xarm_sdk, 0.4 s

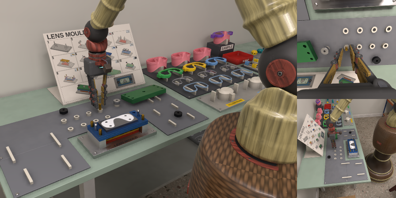R 641 -252 45, 0 0 -100, 52 86 0, 24. Base. Camera 108 604 573, 32 -83 -46, -93 -38 4
arm.set_servo_cartesian([641.4, -251.5, 44.7, 179.9, 0.0, 148.9])
arm.set_gripper_position(157)
base.move(0.0, 0.0, 0.0)

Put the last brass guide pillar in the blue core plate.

arm.set_servo_cartesian([641.1, -251.4, 44.5, 180.0, 0.0, 148.9])
arm.set_gripper_position(2)
base.move(0.1, 0.0, 0.0)
